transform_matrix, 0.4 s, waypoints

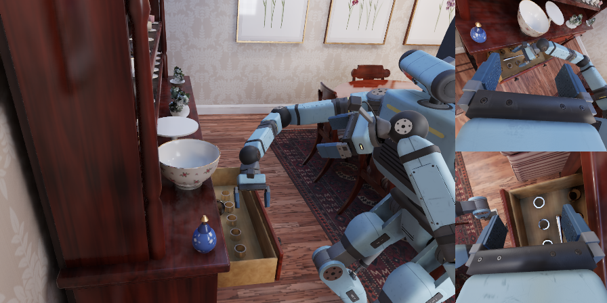R 640 -14 258, 3 64 -76, 100 -5 0, 94. L 517 192 609, 64 -66 -39, -56 -75 36, 94. Camera 896 871 931, -16 -88 -46, -99 16 4
right matrix: 0.037 0.999 0.035 0.640 0.764 -0.051 0.644 -0.014 0.644 0.003 -0.765 0.258; gripper: 0.094
left matrix: 0.533 -0.555 0.639 0.517 0.016 -0.748 -0.663 0.192 0.846 0.364 -0.390 0.609; gripper: 0.094

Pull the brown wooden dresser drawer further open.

right matrix: -0.014 1.000 0.022 0.638 0.789 -0.003 0.615 -0.015 0.615 0.026 -0.788 0.225
left matrix: 0.533 -0.556 0.639 0.516 0.016 -0.748 -0.664 0.192 0.846 0.364 -0.389 0.609
